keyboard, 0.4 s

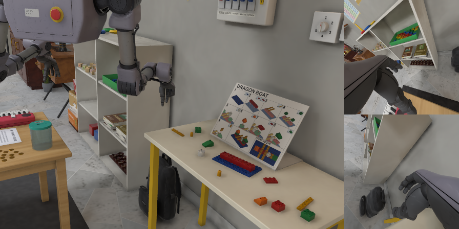R -19 520 1614, 0 100 0, 16 0 99, 47, tips 15 16 124, 23 78 126, 5 78 125, -11 40 65, -27 38 59. L -643 429 1679, 0 100 0, -24 0 -97, 96, tips 15 12 123, 26 -105 124, 5 -106 125, -16 -106 122, -40 -102 103. Base. Camera 647, 2 34 94, 100 -5 0

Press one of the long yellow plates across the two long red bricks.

R> z4 thumb 0 -6 1 index 1 7 1 middle 0 -8 -3
